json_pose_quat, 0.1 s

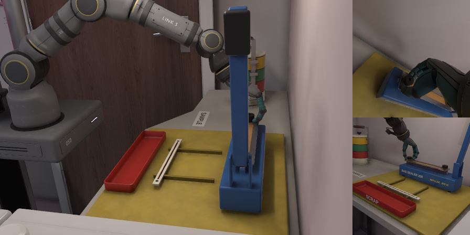R 654 74 111, -2 1 -100, 96 -28 -3, 31, tips 12 19 104, 14 64 105, 2 61 104. Base. Camera 716 -824 491, -26 89 -39, 97 25 -7
{"arm": {"position": [0.654, 0.074, 0.111], "rotation": [0.013, -0.800, -0.600, 0.006], "gripper": 0.031, "thumb": [0.012, 0.019, 0.104], "index": [0.014, 0.064, 0.105], "middle": [0.002, 0.061, 0.104]}, "base": [0.000, 0.000, 0.000]}

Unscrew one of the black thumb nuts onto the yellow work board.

{"arm": {"position": [0.656, 0.074, 0.115], "rotation": [0.002, -0.939, -0.344, -0.001], "gripper": 0.017, "thumb": [0.013, 0.035, 0.101], "index": [0.017, 0.053, 0.104], "middle": [0.004, 0.056, 0.104]}}
